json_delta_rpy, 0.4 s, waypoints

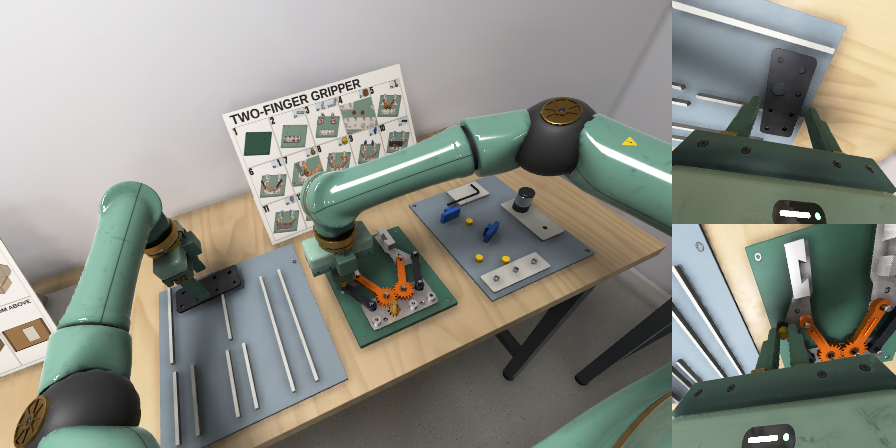R 497 78 39, 0 0 -100, -2 -100 0, 14. L 624 336 43, 0 -11 -99, 100 0 0, 64. Base. Camera 161 178 556, 67 -20 -72, -39 -92 -10

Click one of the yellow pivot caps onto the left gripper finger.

{"right": {"position": {"x": 0.7, "y": -1.0, "z": 5.3}, "grip": 0.22}, "left": {"position": {"x": 0.1, "y": -0.3, "z": -0.1}}, "base": {"forward": 0.0, "left": 0.2, "turn_left": 0.0}}
